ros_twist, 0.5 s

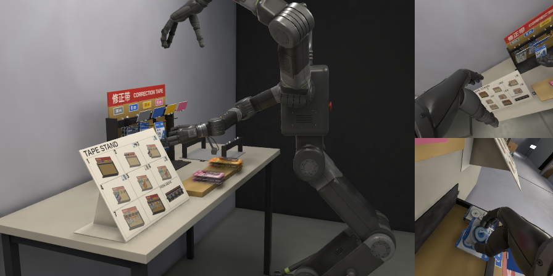R 571 8 165, 96 -14 -25, 16 99 6, 44, tips 15 17 124, 24 75 125, 6 75 125, -10 43 56, -22 42 51. L 370 366 567, 0 0 -100, -100 0 0, 96, tips 15 12 123, 21 -106 124, 4 -106 125, -13 -107 122, -28 -104 102. Base. Camera -78 1749 542, 26 -95 -19, -97 -26 -1

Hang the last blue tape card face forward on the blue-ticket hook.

right_twist: {linear: {x: 0.042, y: -0.007, z: -0.012}, angular: {x: -0.02, y: -0.17, z: 0.00}}
right_gripper: {position: 0.029}
right_thumb: {thumb_x: 0.000, thumb_y: 0.000, thumb_z: 0.000}
right_index: {index_x: 0.000, index_y: 0.000, index_z: 0.000}
right_middle: {middle_x: 0.000, middle_y: 0.000, middle_z: 0.000}
right_ring: {ring_x: 0.000, ring_y: 0.000, ring_z: 0.000}
right_little: {little_x: 0.000, little_y: 0.000, little_z: 0.000}
left_twist: {linear: {x: 0.001, y: 0.000, z: 0.000}, angular: {x: 0.00, y: 0.00, z: 0.00}}
left_gripper: {position: 0.096}
left_thumb: {thumb_x: 0.000, thumb_y: 0.000, thumb_z: 0.000}
left_index: {index_x: 0.000, index_y: 0.000, index_z: 0.000}
left_middle: {middle_x: 0.000, middle_y: 0.000, middle_z: 0.000}
left_ring: {ring_x: 0.000, ring_y: 0.000, ring_z: 0.000}
left_little: {little_x: 0.000, little_y: 0.000, little_z: 0.000}
cmd_vel: {linear: {x: 0.000, y: 0.000}, angular: {z: 0.000}}
